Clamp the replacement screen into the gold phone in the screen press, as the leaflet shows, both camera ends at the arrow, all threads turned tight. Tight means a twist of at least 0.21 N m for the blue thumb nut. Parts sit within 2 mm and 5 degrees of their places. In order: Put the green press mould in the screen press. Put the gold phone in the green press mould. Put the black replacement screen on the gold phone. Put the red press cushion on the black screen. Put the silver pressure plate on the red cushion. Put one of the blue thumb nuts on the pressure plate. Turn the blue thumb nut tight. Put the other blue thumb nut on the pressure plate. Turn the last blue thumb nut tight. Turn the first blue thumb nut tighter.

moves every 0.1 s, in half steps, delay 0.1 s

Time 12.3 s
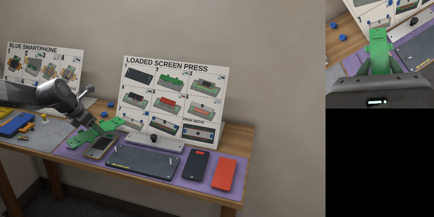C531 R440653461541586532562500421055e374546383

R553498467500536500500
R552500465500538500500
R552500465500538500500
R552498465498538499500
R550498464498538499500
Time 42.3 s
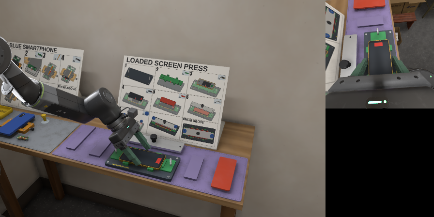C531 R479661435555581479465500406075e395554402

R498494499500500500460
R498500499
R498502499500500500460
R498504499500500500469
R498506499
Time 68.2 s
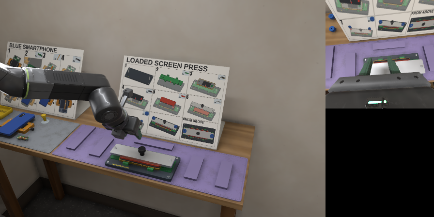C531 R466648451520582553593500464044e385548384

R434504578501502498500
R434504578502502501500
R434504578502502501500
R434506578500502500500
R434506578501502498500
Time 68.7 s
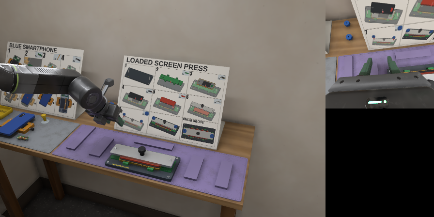C531 R448650472522582552592500462044e380548390

R437504581503502500500
R440506581502502501500
R452512583502502501500
R463516582
R477518572
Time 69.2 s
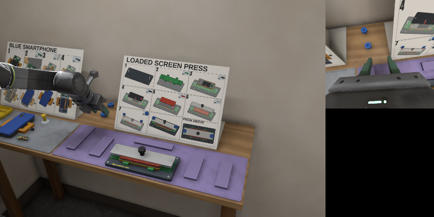C531 R433652495523582552591500460044e379551402

R486518562
R492514549
R495510533501500498500
R498506517
R499500507
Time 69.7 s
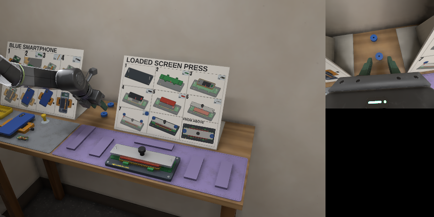C531 R429657509524582552591500460044e380555413

hold
hold
R500500497
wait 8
R500498497
hold
hold
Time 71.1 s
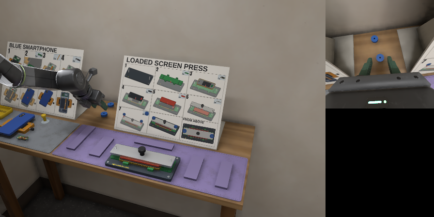C531 R429657509524582553591500460044e380555413

R505514507
R508528515
R510536519
R507534517
R503532508
R500524503500500500460
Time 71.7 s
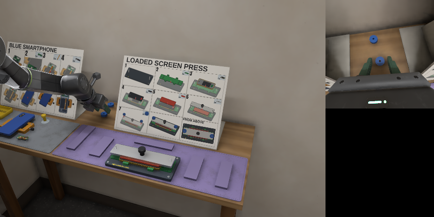C531 R431665514523582552591500459044e383560421

R501512498500500500460
R501504498500500500460
R501500498502500501460
hold
hold
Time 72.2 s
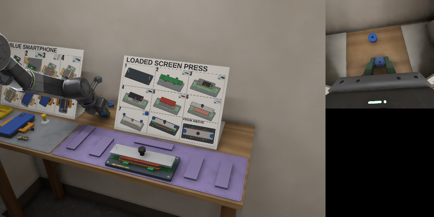C531 R432668514523582553591500459029e383560422

hold
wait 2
R496476486
R495452469500504500500
R501442445500512500500
R509452426500518500500
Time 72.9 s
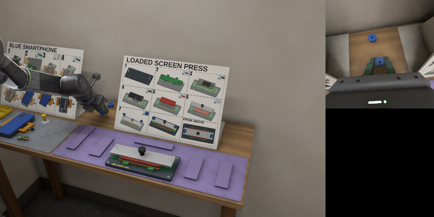C531 R431660508525582552590500456029e381556414

R520468411500526500500
R528482405500530500500
R532490403500532500500
R533490401498532499500
R535488403498528499500
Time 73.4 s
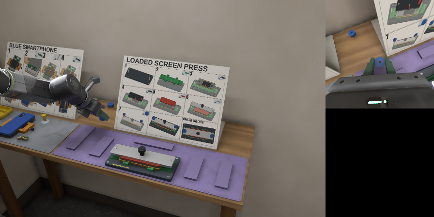C531 R439655482538582543574500433029e378549397

R535486406500522500500
R536484407500514500500
R538480408500508500500
R538476414
R534478421498502499500
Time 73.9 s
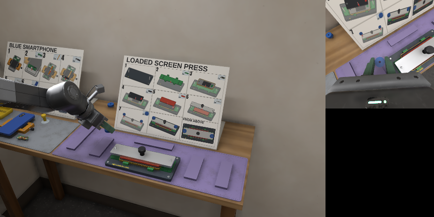C531 R450650457543582539566501425029e375546381

R531492431498502499500
R526506446
R516518469
R505526488
R500520497
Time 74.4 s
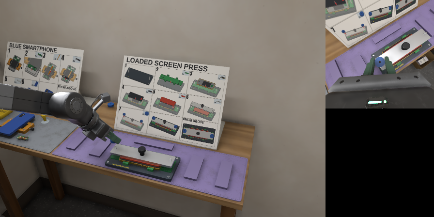C531 R455653445543582538565500424029e375546379

R501508498
hold
hold
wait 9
R499500502
hold
